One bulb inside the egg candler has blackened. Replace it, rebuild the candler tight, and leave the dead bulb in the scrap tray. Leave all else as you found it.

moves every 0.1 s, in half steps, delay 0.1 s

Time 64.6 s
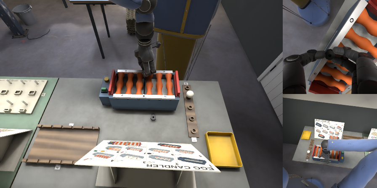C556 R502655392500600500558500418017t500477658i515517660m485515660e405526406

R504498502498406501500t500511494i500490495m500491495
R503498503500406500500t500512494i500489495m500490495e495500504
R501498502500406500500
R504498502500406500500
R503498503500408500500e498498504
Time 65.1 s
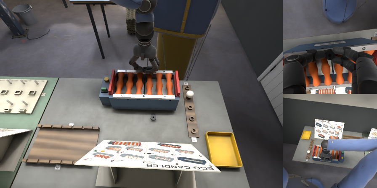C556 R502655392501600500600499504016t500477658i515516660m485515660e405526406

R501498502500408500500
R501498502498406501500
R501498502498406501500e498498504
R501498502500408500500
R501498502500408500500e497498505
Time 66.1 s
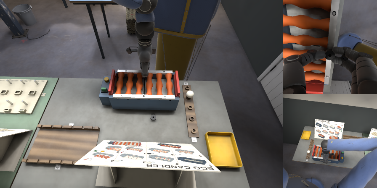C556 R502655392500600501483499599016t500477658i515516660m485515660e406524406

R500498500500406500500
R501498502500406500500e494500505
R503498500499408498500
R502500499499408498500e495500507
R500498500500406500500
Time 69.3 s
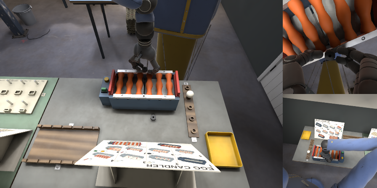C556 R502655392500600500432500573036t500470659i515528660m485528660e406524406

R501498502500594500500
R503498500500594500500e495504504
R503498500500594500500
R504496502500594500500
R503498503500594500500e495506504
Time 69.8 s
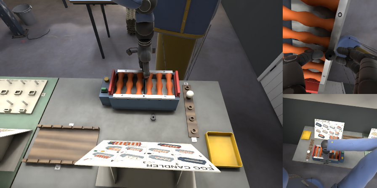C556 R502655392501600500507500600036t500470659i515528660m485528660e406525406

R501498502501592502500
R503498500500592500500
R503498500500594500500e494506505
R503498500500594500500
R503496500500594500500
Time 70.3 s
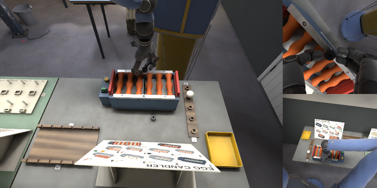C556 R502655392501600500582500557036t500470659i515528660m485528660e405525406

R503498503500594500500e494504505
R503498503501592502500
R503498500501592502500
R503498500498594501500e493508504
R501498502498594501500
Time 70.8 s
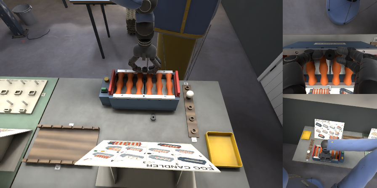C556 R502655392500600500593500462036t500470659i515528660m485528660e405526406

R504498502500594500500e493504504
R504498502500594500500
R503498500500594500500e491506505
R501498502500592500500
R501498502500572500500
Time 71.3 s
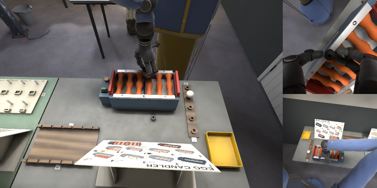C556 R502655392500600500530500405036t500470659i515528660m485528660e405527406

R503498503500534500500
hold
hold
hold
R503498500t500505500i500495500m500495500
hold
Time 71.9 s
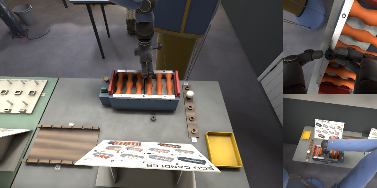C556 R502655392500600500522500402033t500471659i515527660m485527660e405527406

Ri500495500m500495500
Rt500503500i500495500m500495500
Rt500498500i500495500m500495500
Rt500497500i500495500m500495500
Ri500495500m500495500
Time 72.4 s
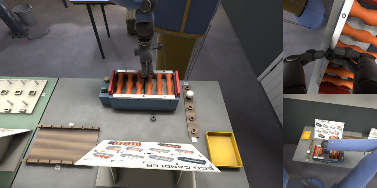C556 R502655392500600500522500402023t500473659i515519660m485519660e405527406

Ri500495500m500495500
Rt500502500i500499500m500499500
Rt500506498i500498498m500498498
Rt500510496i500495497m500495497
Rt500512494i500491495m500492495
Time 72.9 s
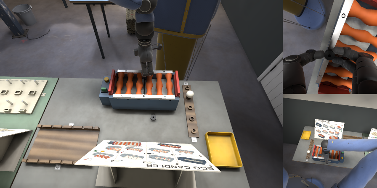C556 R502655392500600500522500402019t500476658i515517660m485517660e405527406

R504498502500480500500t500511495m500491496e497496505
R503496500500440500500t500512495i500489496m500490496
R503496500500414500500
R503496500500408500500e495498504
R501496502500406500500i500490495
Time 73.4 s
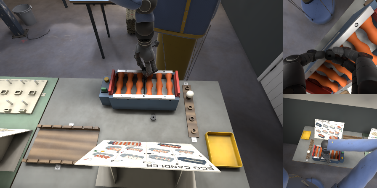C556 R502655392500600500571500430016t500477658i515516660m485515660e405526406

R503498503498406501500e495498504
R501498502500408500500
R503498500500408500500e497498505
R501498502500406500500
R501496502500406500500
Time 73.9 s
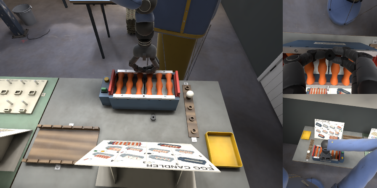C556 R502655392501600500599499512016t500477658i515516660m485516660e405525406

R501498502500406500500e498500504
R501498502498406501500
R501496502498408501500
R501498502500408500500e497498505
R501498502500406500500
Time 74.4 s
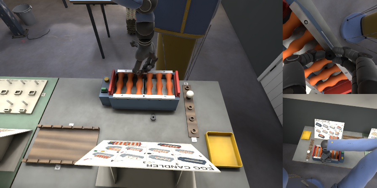C556 R502655392500600500553500585016t500477658i515516660m485516660e406524406

R501498502500406500500
R501498502500408500500e494502505
R501498502500406500500
R501498502500406500500e497498505
R501498502500406500500
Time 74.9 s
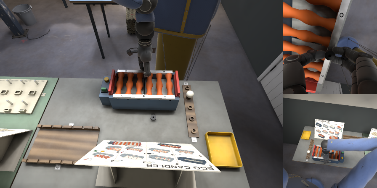C556 R502655392500600500466500594016t500477658i515516660m485516660e406523406

R503498500500408500500
R503498500500406500500e493502504
R501498502499406498500
R503498500500408500500e494496505
R503498500500406500500
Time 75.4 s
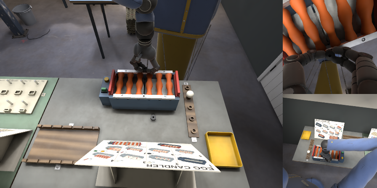C556 R502655392500600500405500532016t500477658i515516660m485515660e407523406

R503498500500406500500e494500505
R503498500500408500500
R503498500500406500500e494498505
R503496500500406500500
R503496500500416500500
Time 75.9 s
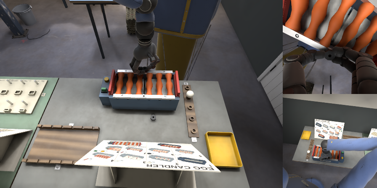C556 R502655392500600500416500445016t500477658i515516660m485515660e407522406

R503498500500450500500e492500507
hold
hold
Rt500511495
R503498500500502500500t500505498i500495498m500496498
Rt500499500i500500501m500500501
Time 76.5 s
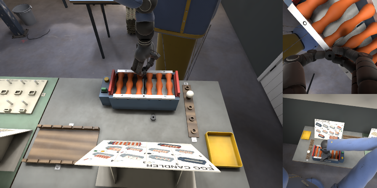C556 R502655392500600500430500429017t500477658i515516660m485516660e407521406

R503498500500504500500t500499500i500502500m500502500
R503498500500508500500t500498500i500503500m500503500
R504498502500514500500t500497499i500504499m500504499
R503498500500524500500t500491502i500511500m500511500
R501498502500552500500t500494500m500512500
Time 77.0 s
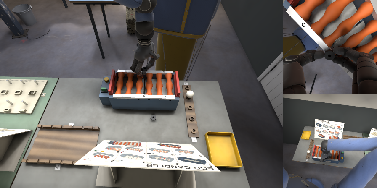C556 R502655392500600500422500438028t500471659i515522660m485521660e407522407

R503498503501580502500t500499500m500508500e496504501
R504498502501592502500i500502500m500502500
R504498502500594500500e495504504
R501498502500594500500
R501498502498594501500
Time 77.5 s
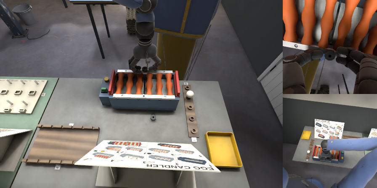C556 R502655392500600500400500508036t500470659i515528660m485529660e406522406

R503498500498592501500e494506502
R504498502500592500500
R504498502500594500500e493504504
R501498502500594500500
R501498502500594500500e494506505
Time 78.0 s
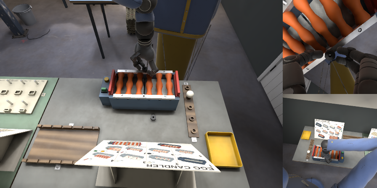C556 R502655392500600500452500588036t500470659i515528660m485528660e406523406

R504500502500594500500
R504498502500594500500
R503498500501594502500e494504502
R503496500501594502500
R503496500498592501500e495504504
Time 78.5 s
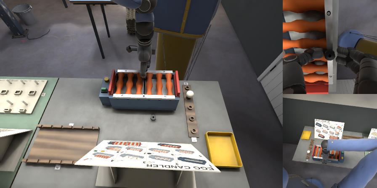C556 R502655392500600500540500592036t500470659i515528660m485528660e406524406

R503498503498592501500
R503498503500594500500e493506504
R503498500500594500500
R503498500500594500500e491508505
R503498500500592500500
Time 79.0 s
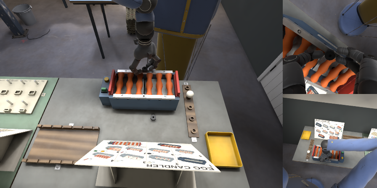C556 R502655392500600500597500526036t500470659i515528660m485528660e406525406

R501498502500594500500e492504507
R503498503500594500500
R504498502500592500500
R503498500500594500500e494506505
R501498502500594500500
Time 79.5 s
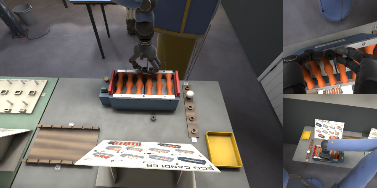C556 R502655392500600500580500440036t500470659i515528660m485528660e405526406

R503498503500594500500e494504505
R504498502500592500500
R503498500500574500500
R501498502500538500500
hold
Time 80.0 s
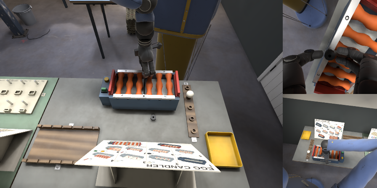C556 R502655392500600500523500403036t500470659i515528660m485528660e404527406

hold
Rt500504500i500496500m500497500
Rt500506500i500495500m500495500
R503498500i500495500m500495500
Rt500503500i500495500m500495500
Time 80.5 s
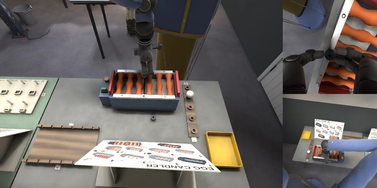C556 R502655392500600500522500402026t500475659i515523660m485524660e404527406

Rt500497500i500495500m500495500
Ri500495500m500495500
Ri500495500m500495500
Ri500495500m500495500
Ri500500499m500499500
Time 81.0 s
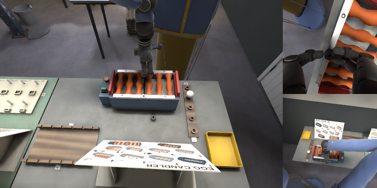C556 R502655392501600500522500402023t500472659i515517661m485517660e404527406

Rt500506498i500497498m500498498
Rt500511496i500494497m500494497
Rt500514494i500490495m500491495
R504496502500496500500
R504496502500464500500t500512495i500489495m500490496e498496504
R503496500500428500500
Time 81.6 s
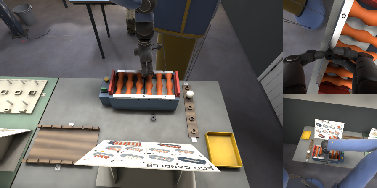C556 R502655392501600500527500404018t500476658i515517660m485517659e405526406

R503496500498410501500i500489495
R503496500498406501500e498498504
R503498503500406500500
R503498503501406502500e497498503
R501498502501406502500
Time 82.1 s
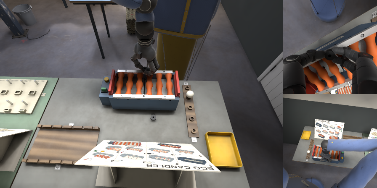C556 R502655392500600500594500466018t500476658i515517660m485517660e405526406

R503498500500408500500e497496505
R501496502500408500500
R501496502500406500500
R501498502500406500500e494502505
R501498502500406500500
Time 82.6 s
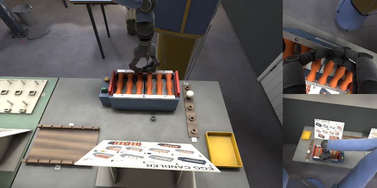C556 R502655392500600500585500552018t500476658i515517660m485517660e406525406

R501498502500406500500e497496505
R501498502500408500500
R501498502500408500500
R501498502500406500500e494502505
R501498502500406500500
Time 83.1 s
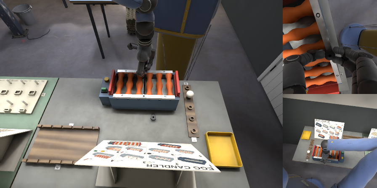C556 R502655392500600500521499598018t500476658i515517660m485517660e406524406

R501498502500408500500
R501498502500408500500e494498505
R501498502500406500500
R503498500500406500500
R503498500500406500500e494496505
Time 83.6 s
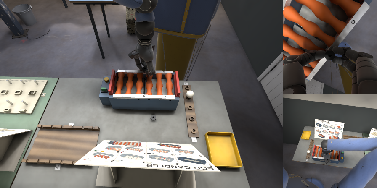C556 R502655392500600501436500577018t500476658i515517660m485517660e406523406

R503498500499406498500
R503498500500408500500
R503498500500408500500e494500505
R503498500500406500500
R503496500500406500500e494498505
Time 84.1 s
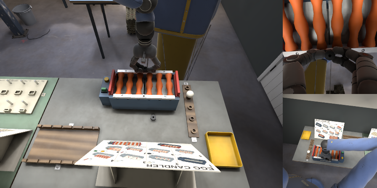C556 R502655392500600500401500489018t500476658i515516660m485517660e407522406

R503498500500406500500
R503498500500406500500e494498505
R503496500500428500500
R503498500500468500500
R503498500500492500500
